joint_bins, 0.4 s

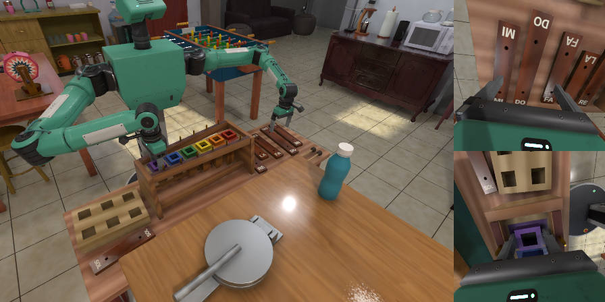R joints 78 40 -71 111 -95 103 -25, 532 -159 188, 0 0 -100, -100 -8 0, 55. L joints 72 85 -82 103 91 -79 19, 475 537 88, 0 -8 -100, 3 -100 8, 110. Torso joints 554. Base. Camera 1243 -332 800, -65 44 -62, 55 83 2

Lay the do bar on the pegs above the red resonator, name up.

128 128 128 128 128 128 128 128 185 121 58 125 122 138 126 255 129 128 128 128
